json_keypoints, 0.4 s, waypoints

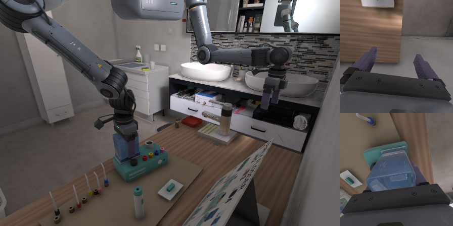R 258 -321 892, 0 0 -100, -100 5 0, 57. L 518 266 1013, 0 0 -100, 0 100 0, 94. Base. Camera 823 -595 1320, -69 60 -41, 65 76 0
{"right": {"points": [257.7, -320.7, 1011.9, 296.1, -322.5, 891.9, 219.2, -318.9, 891.9]}, "left": {"points": [517.7, 265.7, 1133.1, 517.8, 322.6, 1013.1, 517.7, 208.6, 1013.1]}, "base": [0.0, 0.0, 0.000]}

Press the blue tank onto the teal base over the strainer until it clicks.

{"right": {"points": [257.4, -320.5, 998.5, 303.6, -322.6, 878.5, 211.1, -318.2, 878.5]}, "left": {"points": [517.7, 265.7, 1133.2, 517.7, 322.7, 1013.1, 517.7, 208.7, 1013.2]}, "base": [-0.1, 0.0, 0.000]}
